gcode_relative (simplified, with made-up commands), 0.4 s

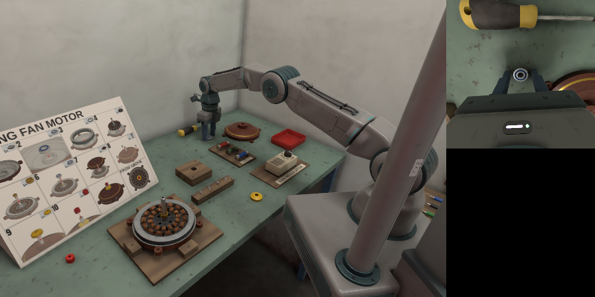R 659 378 16, -1 0 -100, 74 -67 -1, 46. Camera -415 515 590, 85 -16 -51, -16 -99 5

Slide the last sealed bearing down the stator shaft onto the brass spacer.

G91 G1 X0.0 Y0.0 Z0.0 A0.0 B0.0 C0.0 S6.1
